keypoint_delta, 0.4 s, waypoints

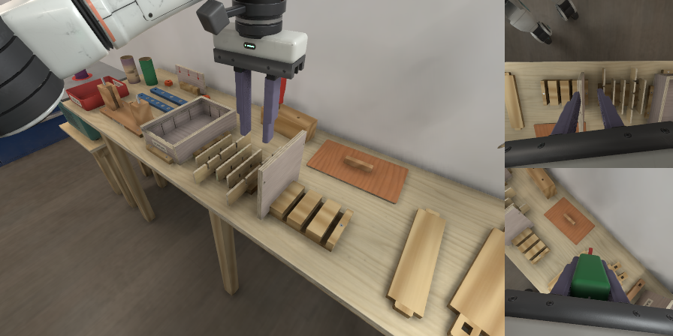R 433 151 287, 0 92 39, 100 0 -1, 42. L 8 254 371, 0 100 0, -86 0 50, 36. Base. Head 0 43. Camera 496, 0 68 73, 100 0 0

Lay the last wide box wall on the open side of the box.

R499499500510500499490499499 L498500499500500500500500500 B534498437 E501500
